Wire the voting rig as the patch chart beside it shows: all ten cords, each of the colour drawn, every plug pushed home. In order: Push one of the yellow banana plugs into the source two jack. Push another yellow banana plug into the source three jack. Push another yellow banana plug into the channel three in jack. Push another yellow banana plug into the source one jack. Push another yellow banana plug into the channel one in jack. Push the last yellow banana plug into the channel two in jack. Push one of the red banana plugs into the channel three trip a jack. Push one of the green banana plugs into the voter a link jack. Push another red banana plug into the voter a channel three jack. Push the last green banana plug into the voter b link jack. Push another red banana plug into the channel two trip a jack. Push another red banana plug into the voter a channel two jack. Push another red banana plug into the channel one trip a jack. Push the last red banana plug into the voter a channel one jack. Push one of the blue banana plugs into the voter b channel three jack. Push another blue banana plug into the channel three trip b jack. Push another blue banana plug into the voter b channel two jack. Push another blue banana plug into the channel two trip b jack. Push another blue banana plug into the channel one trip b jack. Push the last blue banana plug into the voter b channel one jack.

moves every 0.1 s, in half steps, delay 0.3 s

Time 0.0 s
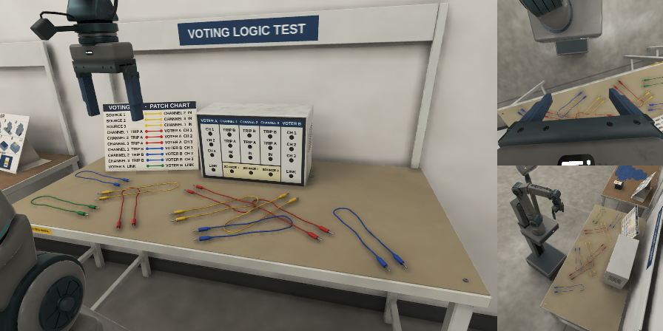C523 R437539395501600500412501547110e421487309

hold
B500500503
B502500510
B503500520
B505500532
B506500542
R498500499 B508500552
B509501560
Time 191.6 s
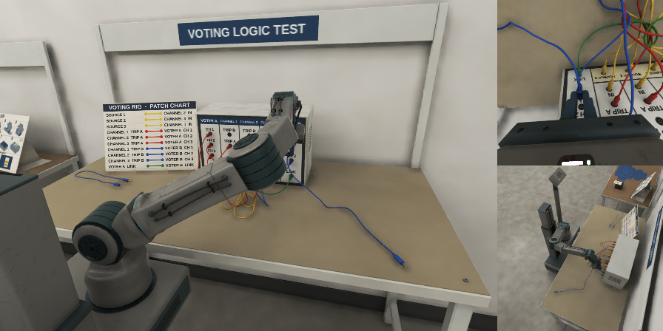C523 R534604509513587548404500527010e503564398

R505502521
R507500521
R506498523503500499500
R509500527
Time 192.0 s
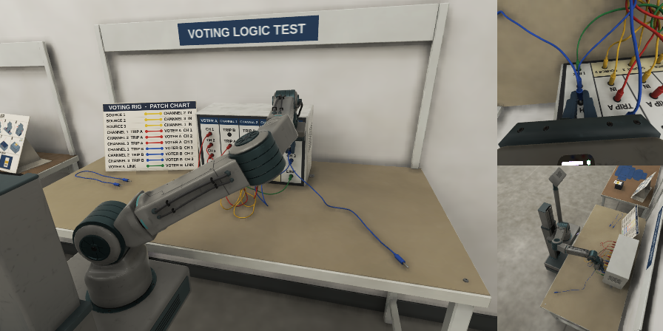C523 R536604514514587548404500527010e503565403

R506498523
R508498524
R506498519
R505498516504500497500
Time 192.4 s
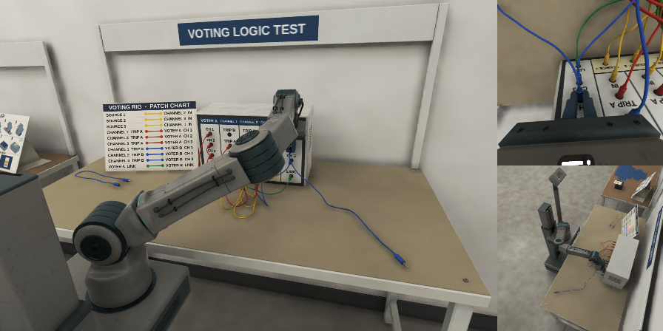C523 R537604517513587548404500527010e503566407

R502498510
R501500503
R500498500
R498498499
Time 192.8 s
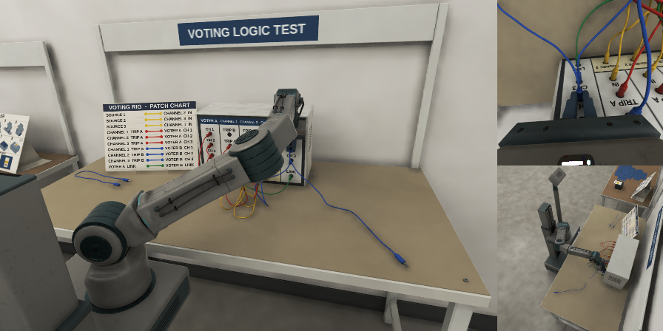C523 R537604518513587547404500527010e503566408

R498498499
hold
hold
R497498501502500501517
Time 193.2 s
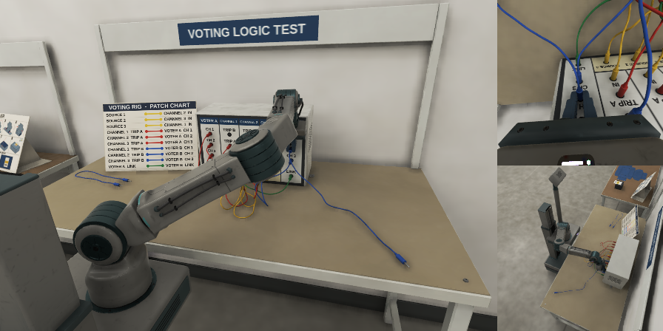C523 R537604518514587548404501527010e503565406

hold
hold
R504500497
R500492487
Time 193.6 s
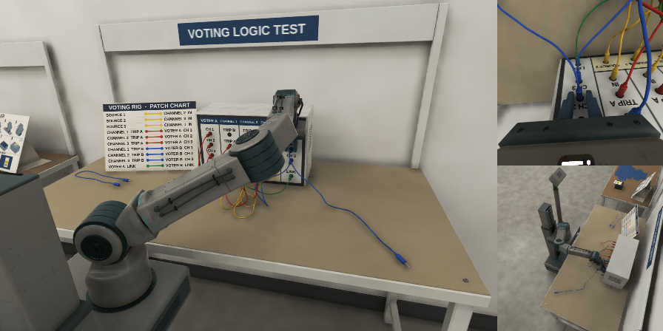C523 R536604518514586549404500527027e503565406

R495476469500502500500e496490471
R496462440500512500500e488474447
R502458414500526500500e478460427
R518468402498540499500
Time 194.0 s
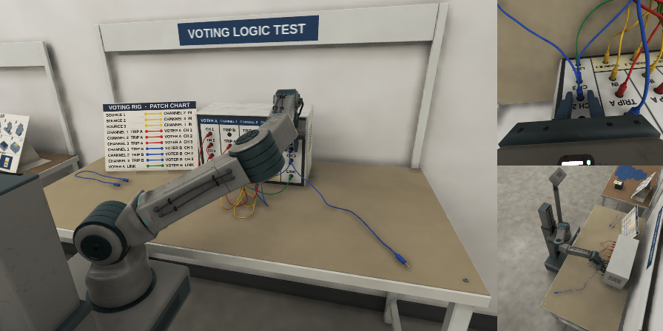C523 R536602515514586549404500528027e503565403

R533488402497554501500
R545508409499562502500
R549516410499566502500
R551516411500566500500e470462471
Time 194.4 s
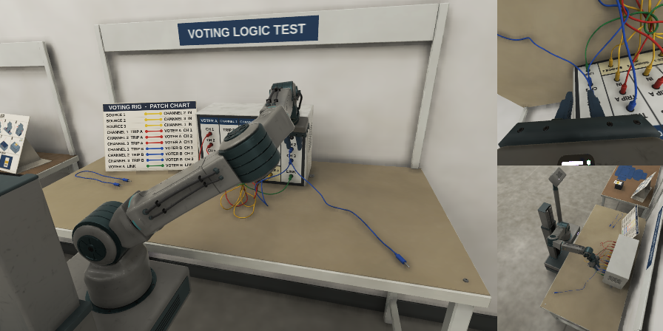C523 R540596497526586543414500551027e498556389

R550516413498566499500e473468482
R547518418497562501500e478474491
R540516428499554502500
R528512447500540500500
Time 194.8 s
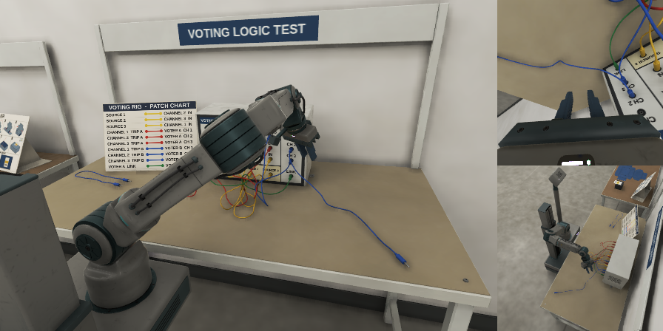C523 R550599480542586528445500584027e491548382

R518506469500524500500
R507502486
R502500496498504499500
R501502498
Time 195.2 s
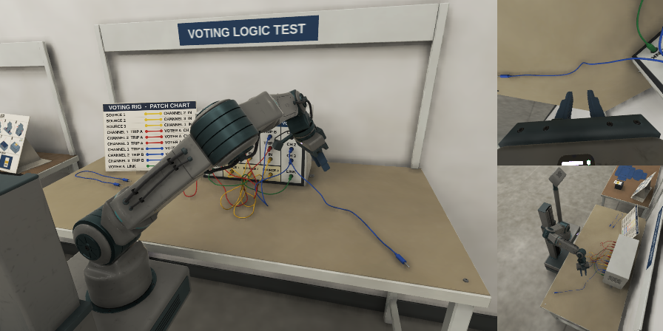C523 R557602469548586514472500596027e488544382

hold
R500500500
hold
hold
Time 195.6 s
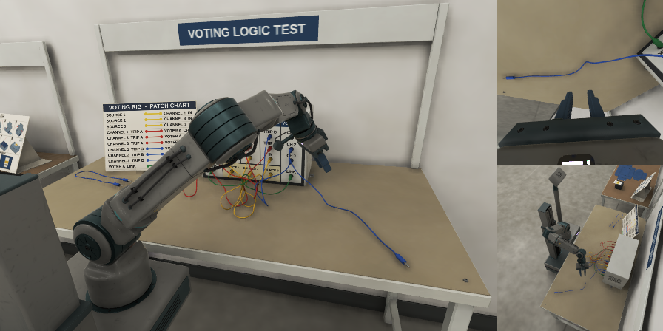C523 R557602468549586513474501596027e488544382

R510498485500512500500
R520498468500526500500
R532502449500540500500
R539508439500550500500
R545514431500558500500
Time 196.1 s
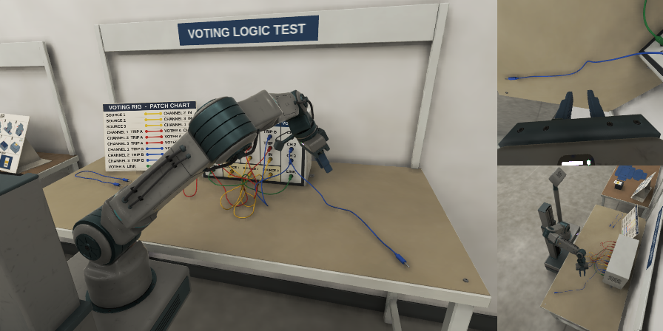C523 R559602465550586509481500598027e488543383

R546514429500560500500
R547516427499560502500
R545518427499560502500
R545522427500560500500
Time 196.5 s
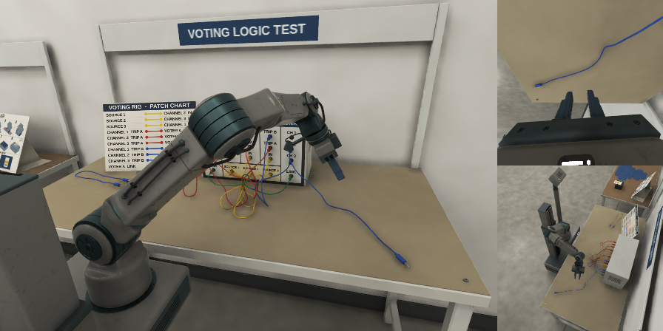C523 R567604452550586491519500598027e488543386

R545524428498560499500
R545526427498560499500
R546530429500560500500
R547532427500558500500
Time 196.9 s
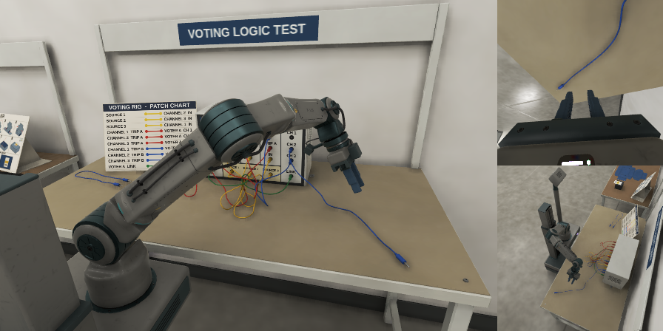C523 R577608438541587472557500582027e493548391

R547532427500558500500
R545536427498558499500
R543540427498556499500
R534546436498544499500
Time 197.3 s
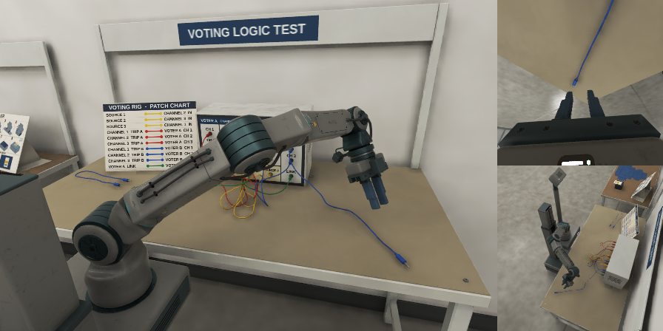C523 R586614423526587458585500553027e500558397

R526546448500530500500
R514534467500514500500
R506520483
R501508494
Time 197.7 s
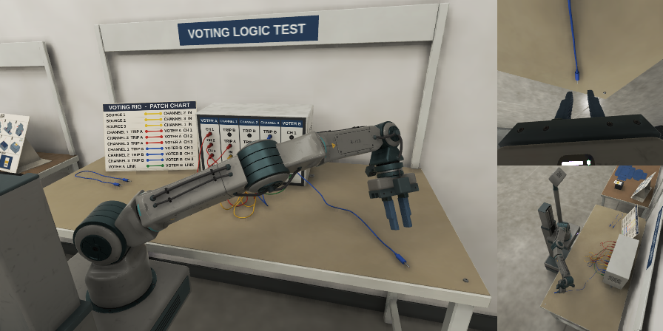C523 R593623411511587452597500523027e506573403

hold
hold
hold
R496516498
